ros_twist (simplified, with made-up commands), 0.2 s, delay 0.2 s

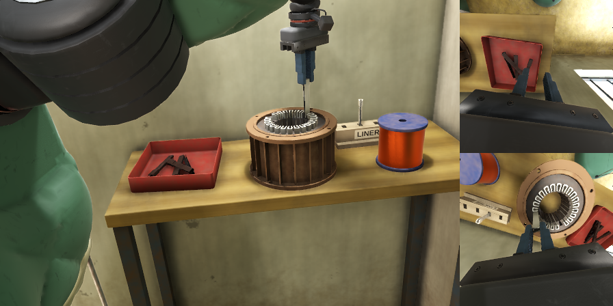R 737 -406 224, 0 0 -100, -72 70 0, 15. L 616 6 207, 0 0 -100, 0 100 0, 30. Base. Camera -243 -417 492, 89 19 -42, 17 -98 -10

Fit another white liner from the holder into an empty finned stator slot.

right_twist: {linear: {x: 0.002, y: -0.002, z: -0.037}, angular: {x: 0.00, y: 0.00, z: 0.00}}
right_gripper: {position: 0.013}
left_twist: {linear: {x: 0.000, y: 0.000, z: 0.000}, angular: {x: 0.00, y: 0.00, z: 0.00}}
left_gripper: {position: 0.030}
cmd_vel: {linear: {x: 0.000, y: 0.000}, angular: {z: 0.00}}
